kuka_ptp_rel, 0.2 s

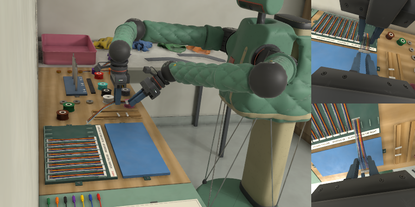R joints 95 6 -90 82 -86 91 -105, 783 213 945, 0 0 -100, 0 -100 0, 26. L joints 109 55 -115 133 39 -70 91, 720 213 935, 76 0 -65, -1 -100 0, 16. Torso joints 553. Base. Camera 1077 1688 1545, -28 -89 -37, -96 26 9

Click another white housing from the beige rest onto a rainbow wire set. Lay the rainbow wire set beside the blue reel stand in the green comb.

R: GRIP(0.9)
L: PTP_REL {A1 -0.07, A2 -0.17, A3 0.11, A4 -0.44, A5 0.13, A6 0.20, A7 -0.20}
